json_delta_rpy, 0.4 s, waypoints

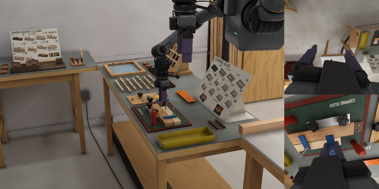R 359 -378 101, 0 0 -100, 25 -97 0, 23. L 371 466 593, 0 0 -100, 0 -100 0, 94. Base. Camera 540 1539 883, -3 -93 -36, -100 4 -2

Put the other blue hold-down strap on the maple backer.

{"right": {"position": {"x": -0.3, "y": 0.4, "z": -9.2}, "rotation": {"roll": 0.0, "pitch": -0.1, "yaw": 0.8}, "grip": 0.00}, "left": {"position": {"x": -0.1, "y": -0.1, "z": 0.2}}, "base": {"forward": 0.1, "left": -0.2, "turn_left": 0.0}}
